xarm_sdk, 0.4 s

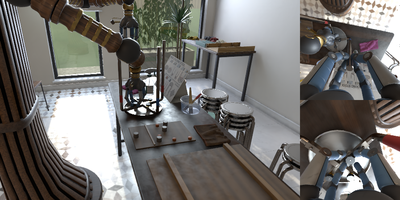R 572 138 66, 0 0 -100, -32 95 0, 42, tips 0 -30 178, 30 -1 178, 1 31 178, -29 1 178. L 571 314 423, 0 0 -100, -82 57 0, 14, tips 0 16 179, 17 0 179, 1 -17 180, -17 0 179. Base. Camera 301 -1199 685, 24 88 -40, 96 -26 1
right.set_servo_cartesian([571.9, 138.2, 65.6, -179.9, -0.2, -161.6])
right.set_gripper_position(181)
right.move_thumb(0.0, -30.4, 178.4)
right.move_index(30.4, -1.5, 178.1)
right.move_middle(1.4, 30.7, 177.9)
right.move_ring(-29.3, 1.3, 177.9)
left.set_servo_cartesian([571.1, 314.3, 423.5, 179.8, -0.1, -125.0])
left.set_gripper_position(60)
left.move_thumb(0.0, 16.2, 178.8)
left.move_index(17.0, 0.5, 178.7)
left.move_middle(0.5, -17.2, 179.7)
left.move_ring(-16.7, -0.2, 179.4)
base.move(0.0, 0.0, 0.0)

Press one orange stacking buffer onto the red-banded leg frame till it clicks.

right.set_servo_cartesian([578.7, 138.1, 98.6, -179.9, -0.2, -161.6])
right.set_gripper_position(189)
right.move_thumb(0.0, -31.0, 178.5)
right.move_index(31.8, 0.1, 179.2)
right.move_middle(0.1, 31.7, 178.8)
right.move_ring(-32.0, 0.1, 179.0)
left.set_servo_cartesian([570.9, 314.2, 423.4, 179.8, -0.1, -125.0])
left.set_gripper_position(0)
left.move_thumb(-2.0, 3.8, 171.9)
left.move_index(4.0, 0.2, 171.6)
left.move_middle(0.3, 1.7, 168.8)
left.move_ring(0.2, -0.4, 170.2)
base.move(-0.1, 0.0, 0.0)
